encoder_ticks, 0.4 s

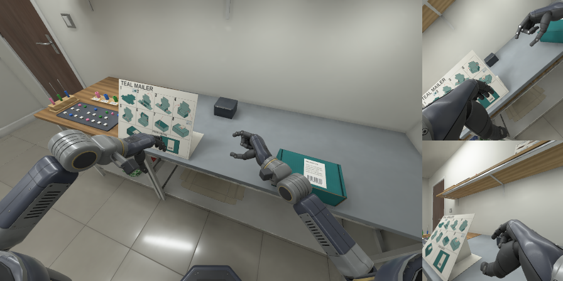R joints 82 34 -100 113 34 -14 39, 519 -86 969, 50 72 -48, 78 -14 61, 37, tips 15 10 125, 16 82 126, 7 43 74, -10 40 66, -21 39 59. L joints 73 63 -74 123 62 -71 14, 451 197 969, 16 -8 -98, -88 45 -18, 78, tips 15 0 124, 21 -93 126, 4 -93 126, -13 -94 121, -28 -95 107. Torso joints 532. Base. Camera 114 0 1396, 71 0 -71, 1 -100 0
2977,2430,909,3332,2438,1884,2492,37,15,10,125,16,82,126,7,43,74,-10,40,66,-21,39,59,2876,2767,1210,3444,2758,1237,2206,78,15,0,124,21,-93,126,4,-93,126,-13,-94,121,-28,-95,107,532,0,0,2048

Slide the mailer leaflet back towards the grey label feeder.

2720,2347,1177,3294,2385,1663,2631,31,15,14,125,16,78,126,7,43,74,-10,40,66,-21,39,59,2877,2766,1210,3444,2759,1237,2206,79,15,-1,124,21,-94,126,4,-93,126,-13,-93,122,-27,-94,107,532,0,0,2048
